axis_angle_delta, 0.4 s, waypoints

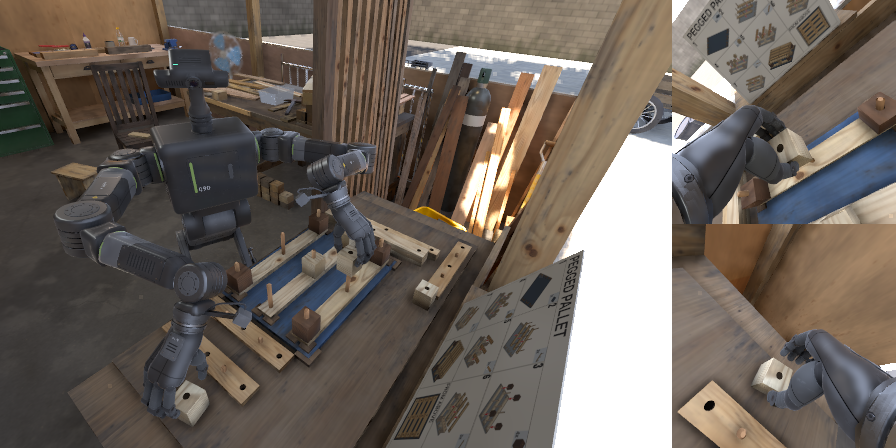R 673 -239 96, -1 0 -100, 56 -83 0, 60, tips 15 9 125, 21 84 126, 4 84 125, -13 85 122, -28 87 110. L 576 195 180, 1 -1 -100, -95 -30 -1, 45, tips 15 -18 124, 21 -77 125, 4 -77 125, -13 -77 121, -28 -73 110. Base. Camera 1074 -198 726, -67 46 -58, 54 84 5

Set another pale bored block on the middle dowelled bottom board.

right position: -0.2 -0.1 -2.5; rotation: 0.07 -0.69 -0.72 0.7; gripper: 6.0; thumb: 0.0 0.0 0.0; index: 0.0 0.0 0.0; middle: 0.0 0.0 0.0; ring: 0.0 0.0 0.0; little: 0.0 0.0 0.0
left position: 0.0 0.2 -1.6; rotation: -0.11 0.63 0.77 0.9; gripper: 3.0; thumb: 0.0 -2.4 -0.5; index: 0.0 1.3 -0.2; middle: 0.0 0.6 -0.2; ring: 0.0 0.3 0.0; little: 0.0 0.0 0.0
base: 0.0 0.0 0.0
